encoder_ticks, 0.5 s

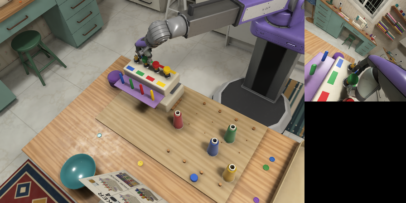R joints 20 101 221 -36 -92 75, 709 -346 256, -1 0 -100, -16 -99 0, 37, tips 15 21 122, 24 73 123, 6 73 123, -8 29 70, -17 31 60. Torso joints 693. Base. Camera 1230 266 1037, -37 -45 -81, -65 75 -11
2276,3195,221,1640,1001,2900,37,15,21,122,24,73,123,6,73,123,-8,29,70,-17,31,60,693,0,0,2048

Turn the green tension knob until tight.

2372,3206,151,2006,1314,2126,38,15,21,122,24,73,123,7,74,123,-8,31,77,-18,32,70,693,0,0,2048
